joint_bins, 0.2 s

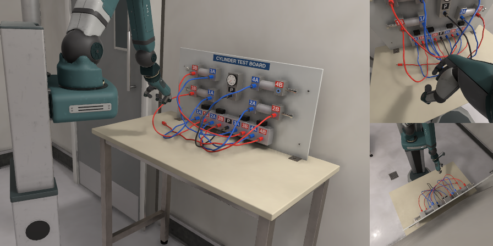R joints -36 27 138 -16 71, 396 289 1031, -13 61 -78, 88 -30 -38, 21, tips 17 22 106, 17 72 108, 6 44 74. Torso joints 795. Base. Camera -115 -1030 1396, 42 85 -31, 90 -43 5

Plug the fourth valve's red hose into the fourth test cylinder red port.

112 145 119 109 116 55 128 128 128 128 128 128 128 128 128 128 128 128 128
